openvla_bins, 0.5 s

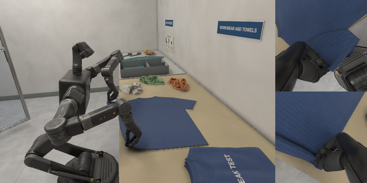R -43 269 983, -35 89 31, 93 28 23, 0, tips 15 38 125, 21 51 126, 5 50 126, -12 47 122, -28 49 109. L -214 67 1419, -43 86 29, -90 -36 -26, 0, tips 15 -37 124, 22 -50 125, 3 -47 125, -12 -47 122, -27 -49 109. Base. Camera 1458, -6 -93 -37

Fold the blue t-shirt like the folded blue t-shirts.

102 130 125 126 122 144 0 128 128 128 128 128 128 128 128 128 128 128 128 128 128 128 104 127 124 125 121 146 2 128 128 128 128 128 128 128 128 128 128 128 128 128 128 128 128 128 128
